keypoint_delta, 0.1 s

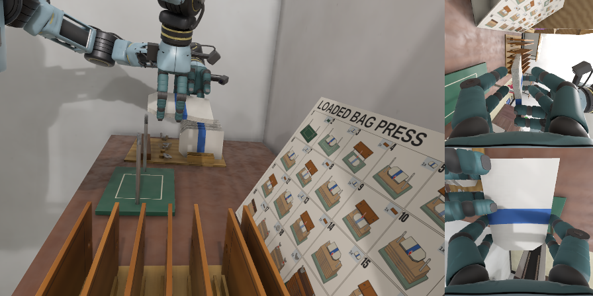R -105 109 711, -10 94 32, 18 33 -92, 88, tips 19 -52 131, 19 53 132, -19 52 132, -19 -52 132. L -49 104 763, 16 40 -90, 11 -92 -38, 36, tips 19 27 131, 19 -25 131, -19 -25 131, -19 25 131. Base. Camera 333, 3 27 96, 100 -10 0

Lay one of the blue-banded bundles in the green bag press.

R500500500503505486497495514t500505501i500493501m500493501r500507501 L500501503501488494498513505t500506500i500492500m500492500r500508500 B500500500
